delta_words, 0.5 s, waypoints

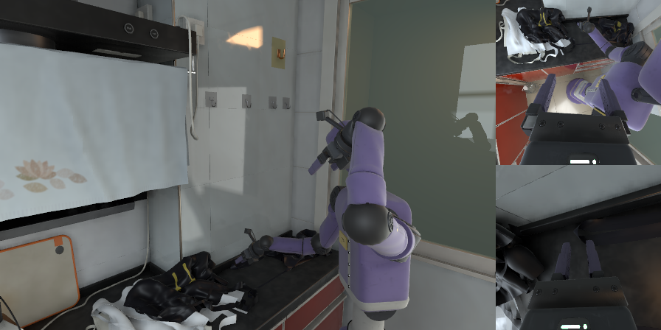R -28 651 1251, -62 67 42, 69 21 69, 24. L 199 137 763, -33 68 65, 87 -6 50, 68. Camera 1506, 0 17 99, 100 -1 0

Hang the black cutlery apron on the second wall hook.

R left 33 down 35 away 15 tipaway 0 L left 1 away 1
